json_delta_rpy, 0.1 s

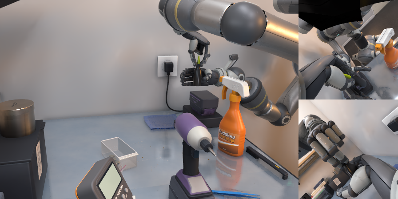R 581 274 203, -9 100 3, 99 8 8, 58, tips 13 4 104, 18 74 105, 3 75 105, -10 76 102, -23 76 91. L 582 243 242, 0 0 -100, 72 69 0, 7, tips 13 -29 104, 20 -47 105, 5 -50 105, -9 -36 47, -18 -35 43. Camera 229 1131 413, 50 -81 -30, -85 -52 0

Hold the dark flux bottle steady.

{"right": {"position": {"x": 0.3, "y": -0.3, "z": 0.0}}, "left": {"position": {"x": 0.6, "y": -7.1, "z": 0.1}, "rotation": {"roll": 0.2, "pitch": -0.1, "yaw": -2.4}, "grip": 0.00}}
